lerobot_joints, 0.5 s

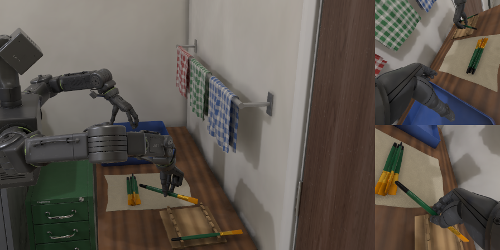R joints 113 42 -124 106 95 -42 13, 517 -133 76, -11 -13 -99, 67 72 -17, 3, tips 13 29 105, 20 45 106, 6 45 105, -8 35 49, -17 34 44. L joints 76 83 -61 127 92 -67 10, 430 270 182, 0 0 -100, -82 57 0, 81, tips 13 10 103, 18 -89 104, 3 -90 105, -11 -90 102, -24 -88 86. Torso joints 612. Base. Camera 205 -1436 781, 26 91 -33, 96 -27 2
{"right_j1.pos": 112.6, "right_j2.pos": 42.3, "right_j3.pos": -124.2, "right_j4.pos": 105.5, "right_j5.pos": 94.6, "right_j6.pos": -41.6, "right_j7.pos": 13.1, "right_grip.pos": 4, "right_thumb_x.pos": 12.6, "right_thumb_y.pos": 29.0, "right_thumb_z.pos": 104.6, "right_index_x.pos": 19.9, "right_index_y.pos": 44.9, "right_index_z.pos": 105.8, "right_middle_x.pos": 5.9, "right_middle_y.pos": 45.1, "right_middle_z.pos": 105.2, "right_ring_x.pos": -8.2, "right_ring_y.pos": 35.4, "right_ring_z.pos": 48.8, "right_little_x.pos": -17.5, "right_little_y.pos": 34.0, "right_little_z.pos": 44.3, "left_j1.pos": 75.6, "left_j2.pos": 83.3, "left_j3.pos": -60.6, "left_j4.pos": 127.0, "left_j5.pos": 91.8, "left_j6.pos": -66.6, "left_j7.pos": 9.8, "left_grip.pos": 100, "left_thumb_x.pos": 12.6, "left_thumb_y.pos": 10.3, "left_thumb_z.pos": 103.3, "left_index_x.pos": 17.7, "left_index_y.pos": -89.0, "left_index_z.pos": 104.3, "left_middle_x.pos": 3.4, "left_middle_y.pos": -89.5, "left_middle_z.pos": 105.3, "left_ring_x.pos": -10.6, "left_ring_y.pos": -90.1, "left_ring_z.pos": 102.1, "left_little_x.pos": -23.7, "left_little_y.pos": -87.9, "left_little_z.pos": 85.8, "t1.pos": 611.6, "forward.pos": 0.0, "left.pos": 0.0, "turn_left.pos": 0.0}

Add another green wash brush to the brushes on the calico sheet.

{"right_j1.pos": 112.6, "right_j2.pos": 33.1, "right_j3.pos": -122.4, "right_j4.pos": 116.0, "right_j5.pos": 70.5, "right_j6.pos": -49.2, "right_j7.pos": 64.6, "right_grip.pos": 0, "right_thumb_x.pos": 13.1, "right_thumb_y.pos": 37.2, "right_thumb_z.pos": 102.4, "right_index_x.pos": 19.0, "right_index_y.pos": 40.5, "right_index_z.pos": 104.0, "right_middle_x.pos": 5.3, "right_middle_y.pos": 40.4, "right_middle_z.pos": 102.8, "right_ring_x.pos": -8.5, "right_ring_y.pos": 34.8, "right_ring_z.pos": 49.4, "right_little_x.pos": -17.0, "right_little_y.pos": 34.0, "right_little_z.pos": 44.3, "left_j1.pos": 75.6, "left_j2.pos": 83.3, "left_j3.pos": -60.6, "left_j4.pos": 127.0, "left_j5.pos": 91.9, "left_j6.pos": -66.5, "left_j7.pos": 9.8, "left_grip.pos": 100, "left_thumb_x.pos": 12.6, "left_thumb_y.pos": 10.3, "left_thumb_z.pos": 103.3, "left_index_x.pos": 17.8, "left_index_y.pos": -89.0, "left_index_z.pos": 104.3, "left_middle_x.pos": 3.4, "left_middle_y.pos": -89.5, "left_middle_z.pos": 105.3, "left_ring_x.pos": -10.6, "left_ring_y.pos": -90.1, "left_ring_z.pos": 102.1, "left_little_x.pos": -23.7, "left_little_y.pos": -87.9, "left_little_z.pos": 85.8, "t1.pos": 611.6, "forward.pos": 0.0, "left.pos": 0.0, "turn_left.pos": 0.0}
